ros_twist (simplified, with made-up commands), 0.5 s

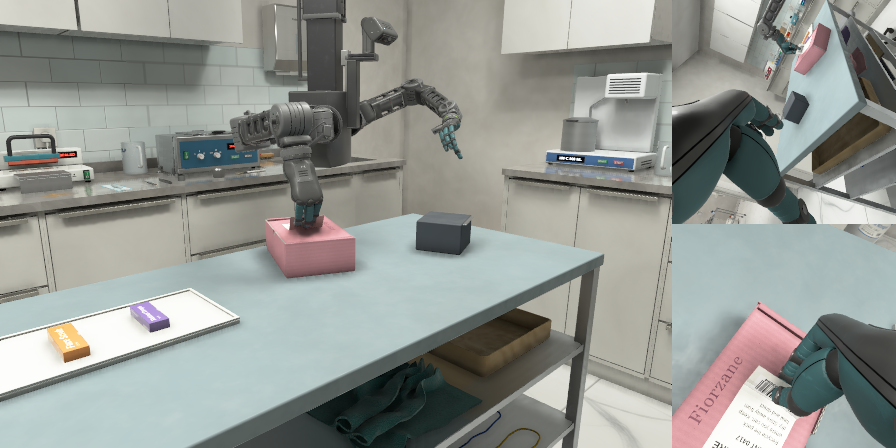R 194 -822 100, -19 40 -90, 53 -73 -44, 0, tips 15 38 123, 18 49 125, 4 49 124, -12 47 122. L 475 -27 181, 38 -45 -81, 34 88 -33, 96, tips 15 12 123, 21 -106 124, 4 -106 125, -13 -107 121. Base. Camera 531 -1852 356, -25 94 -24, 97 26 -1

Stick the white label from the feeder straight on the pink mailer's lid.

right_twist: {linear: {x: -0.009, y: 0.014, z: -0.016}, angular: {x: -0.60, y: -0.31, z: -0.06}}
right_gripper: {position: 0.003}
right_thumb: {thumb_x: -0.005, thumb_y: -0.036, thumb_z: 0.010}
right_index: {index_x: -0.003, index_y: 0.032, index_z: 0.009}
right_middle: {middle_x: -0.001, middle_y: 0.018, middle_z: 0.005}
right_ring: {ring_x: 0.000, ring_y: 0.010, ring_z: 0.000}
left_twist: {linear: {x: 0.000, y: 0.000, z: 0.000}, angular: {x: 0.00, y: 0.00, z: 0.00}}
left_gripper: {position: 0.096}
left_thumb: {thumb_x: 0.000, thumb_y: 0.000, thumb_z: 0.000}
left_index: {index_x: 0.000, index_y: 0.000, index_z: 0.000}
left_middle: {middle_x: 0.000, middle_y: 0.000, middle_z: 0.000}
left_ring: {ring_x: 0.000, ring_y: 0.000, ring_z: 0.000}
cmd_vel: {linear: {x: 0.000, y: 0.000}, angular: {z: 0.000}}
